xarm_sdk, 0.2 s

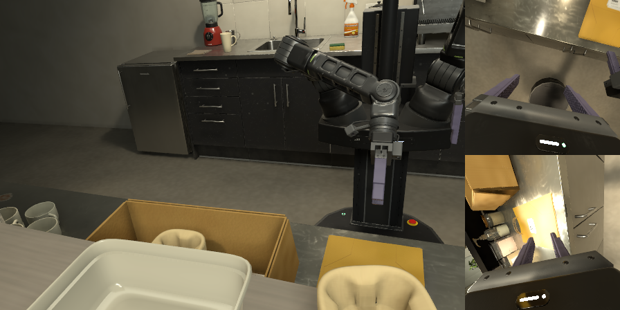R 683 15 928, 71 0 -70, -70 0 -71, 40. L 548 231 1030, 0 0 -100, 0 -100 0, 110. Camera 1474 30 1433, -81 -38 -43, -37 92 -11
right.set_servo_cartesian([683.1, 14.8, 928.2, -134.8, 0.0, -89.7])
right.set_gripper_position(308)
left.set_servo_cartesian([547.9, 230.8, 1029.8, 180.0, 0.1, 0.0])
left.set_gripper_position(850)

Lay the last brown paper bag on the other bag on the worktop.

right.set_servo_cartesian([679.0, 16.2, 961.3, -134.8, 0.0, -90.2])
left.set_servo_cartesian([548.0, 230.9, 1029.9, 180.0, 0.0, 0.0])
